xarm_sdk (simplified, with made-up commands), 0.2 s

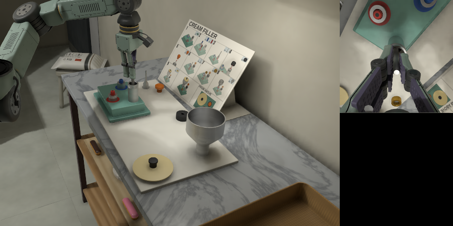R 666 -23 173, 2 0 -100, 92 39 2, 9. Camera 79 -909 664, 56 64 -53, 77 -64 5
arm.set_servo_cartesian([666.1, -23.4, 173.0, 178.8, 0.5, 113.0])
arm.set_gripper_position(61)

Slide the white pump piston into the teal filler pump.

arm.set_servo_cartesian([666.1, -23.4, 161.0, 178.9, 0.3, 112.9])
arm.set_gripper_position(0)
